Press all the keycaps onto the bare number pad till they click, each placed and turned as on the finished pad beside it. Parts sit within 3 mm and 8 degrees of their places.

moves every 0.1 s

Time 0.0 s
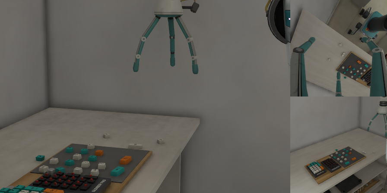C511 R514547582500600500480500402175t500404700i583548700m417548700e597454608

R501499499
B503504500
B511515500
B520527500
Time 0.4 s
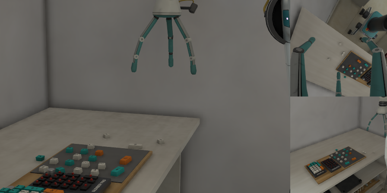C511 R511547581500600499480499402175t500404700i583548700m417548700e595453606

B525535499
B524535499
B518526500
B509511501
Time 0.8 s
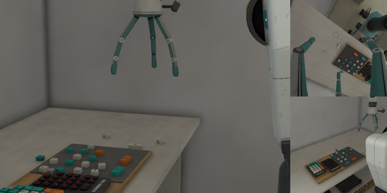C511 R499546566501600501480501402175t500404700i583548700m417548700e582453594

hold
hold
R502501505
hold
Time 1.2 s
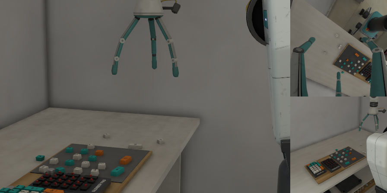C511 R500547570500600499480499402175t500404700i583548700m417548700e583455596

hold
hold
hold
hold
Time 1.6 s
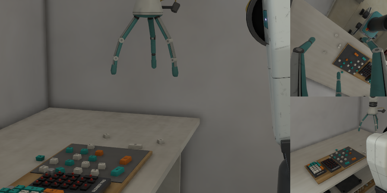C511 R499546568500600500480500402175t500404700i583548700m417548700e582453594

hold
hold
R501498499
R501494499e502496499
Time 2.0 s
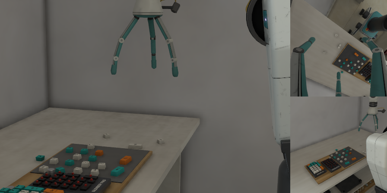C511 R499547568500600499480500402175t500404700i583548700m417548700e582454594

R501488498e502486496
R501479498e503475494
R502472498501500501500e503467492
R502466499e504463492
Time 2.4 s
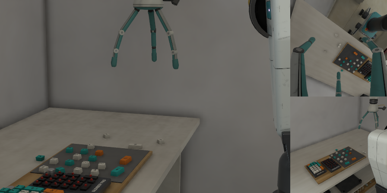C511 R500540568500600500480500402175t500404700i583548700m417548700e583447592

R501466499e503463493
R500468499e501465494
R500471499e500467496
R500472498e500468496
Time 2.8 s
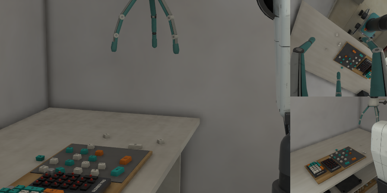C511 R500530568500600500480500402175t500404700i583548700m417548700e583434589

R501473498e500469497
R500472498e500469497
R500472499e500469497
R500472499e499469497
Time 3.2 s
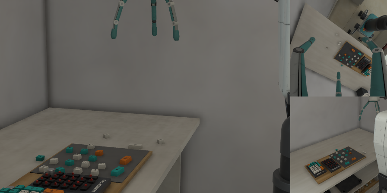C511 R500521568500600500480500402175t500404700i583548700m417548700e583423587

R501472499e499468497
R501472499e498467496
R500474499500500500500e497466496
R500479499e496470496
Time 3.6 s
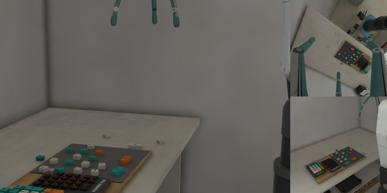C511 R499513569500600500480500402175t500404700i583548700m417548700e582411585

R500487498500500499500e496479497
Re498490499
hold
R501498499
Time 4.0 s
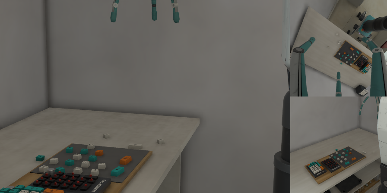C511 R499511568501600500480500402175t500404700i583548700m417548700e581406584

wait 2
R501498499
R501498501500500501500
R502499504499500501500
R504499508498500502500
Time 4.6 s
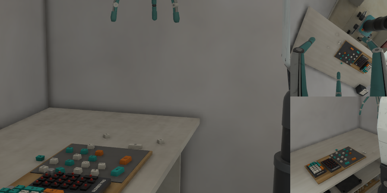C511 R500511569500600499480499402175t500404700i583548700m417548700e582406584

R506501513498500502500
R508502517497500503500
R509505520497500504500
R510508522496499505500e529532521
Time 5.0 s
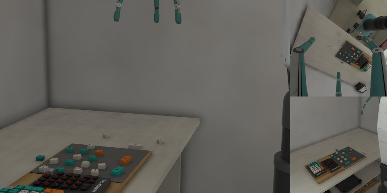C511 R501512575496600496480495402175t500404700i583548700m417548700e587411588

R511512524495498505500e530539523
R511517523493497505500e530547526
R510523521493495505500e528552526
R508529516492493506500e525559526
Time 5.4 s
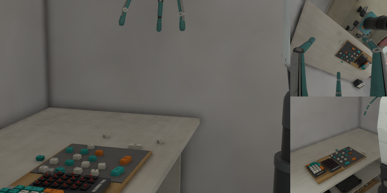C511 R504518582491599488485487402175t500404700i583548700m417548700e597424596

R505534510492491506500e519564525
R500539502491489506500e512569524
R494544494491486505500e503573523
R488547485492483505500e492574520
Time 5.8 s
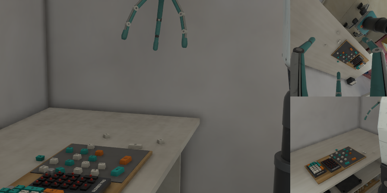C511 R504531583487596476498476403175t500404700i583548700m417548700e602445603

R481548476492480505500e482575518
R475547467493477506500e472571515
R469544458494474506500e462567510
R464541451496472506500e452560507
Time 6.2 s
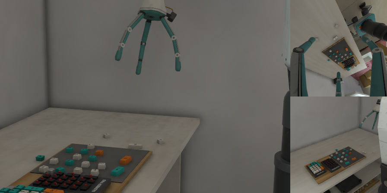C511 R496546572488593465525469408175t500404700i583548700m417548700e594468609

R461536446498470506500e442553502
R459530443501468507500e437543498
R459525441503466507500e432533494
R460520441505466507500e428523490
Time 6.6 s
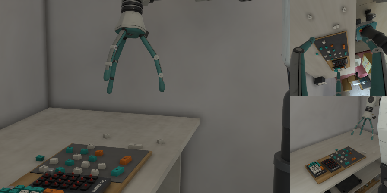C511 R483557554495592462557471423175t500404700i583548700m417548700e574484609

R462514443507466506500e428514487
R463509447509466506500e429505484
R466505453511467506500e431496481
R468502459513469506500e437490480
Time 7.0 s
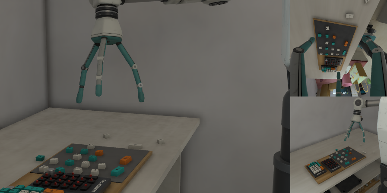C511 R472561538502596471583482448175t500404700i583548700m417548700e550488604

R471499465513471506500e443485479
R474497470514474506500e448482478
R477495476513476505500e455480479
R479494481513479505500e463480481
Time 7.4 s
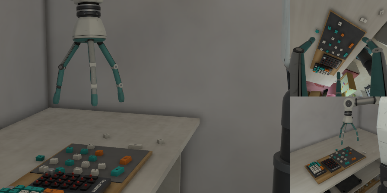C511 R463560530503599486596493473175t500404700i583548700m417548700e532482596

R482493485512482504500e467481481
R485493489511485503500e474483484
R489494492509488502500e480486487
R492495495506492502500e487489491
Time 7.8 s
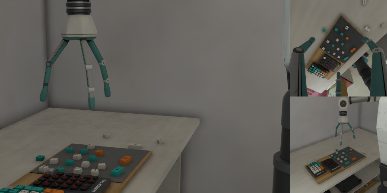C511 R458559528501600498599499489175t500404700i583548700m417548700e522477590

R495496496504495502500
hold
hold
hold
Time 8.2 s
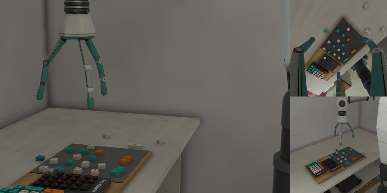C511 R457558527500600500600500492175t500404700i583548700m417548700e520475589

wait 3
R502498497
hold
hold
R501498498
hold
hold
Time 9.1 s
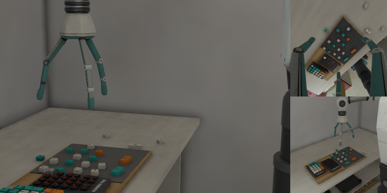C511 R457558527500600500600500492175t500404700i583548700m417548700e520475589

R500513499
R500528499
R501541499500500499500
R501542499
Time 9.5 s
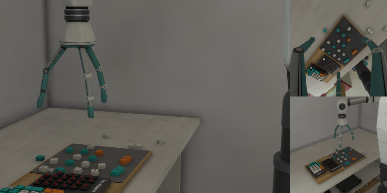C511 R457565527500600500600500492175t500404700i583548700m417548700e520478588

R501531499
hold
hold
hold
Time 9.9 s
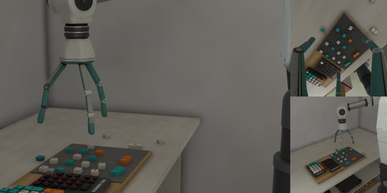C511 R457573527501600500600499492175t500404700i583548700m417548700e519481587

hold
hold
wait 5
R498502484500484500500
R495505469500468500500
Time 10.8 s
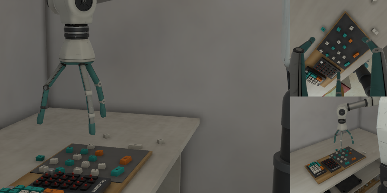C511 R457573525500600500600500499175t500404700i583548700m417548700e519482587

R491509452500452500500
R489510443500443500500e466505466
R489511438500437501500e464505461
R489511436500435501500
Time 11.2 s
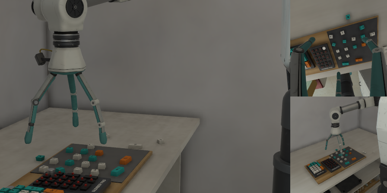C511 R453577508501600500582499558175t500404700i583548700m417548700e508483577

R488512436500434501500
R488512436500434501500
R489512436500434500500
R489512436500434500500
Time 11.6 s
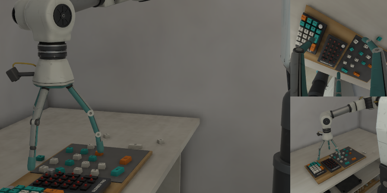C511 R449581488500600500522500597175t500404700i583548700m417548700e498486561

R489511436500434500500
R489509438500435501500
R490509445500443501500
R492508455499454501500
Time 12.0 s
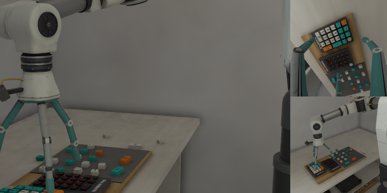C511 R446585469500600501456500590175t500404700i583548700m417548700e490488544

R495506471499470501500
hold
hold
hold
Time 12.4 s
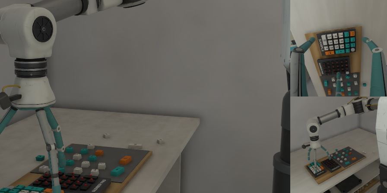C511 R445586463500600500439500579175t500404700i583548700m417548700e489490538

hold
hold
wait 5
R511501514t500505500i495497500m505497500
R521502529t500511500i491495500m509495500
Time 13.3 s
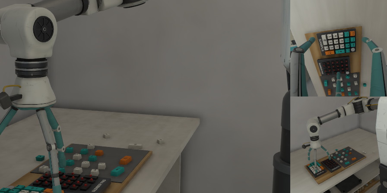C511 R445586464499600500439500579175t500405700i582547700m418547700e489490539

R532502547501500500500t500512500i490494500m510494500
R538500556t500511500i490495500m509495500
R542499561501499499500t500511500i490495500m510495500
R543499562t500511500i490495500m509495500e533490562
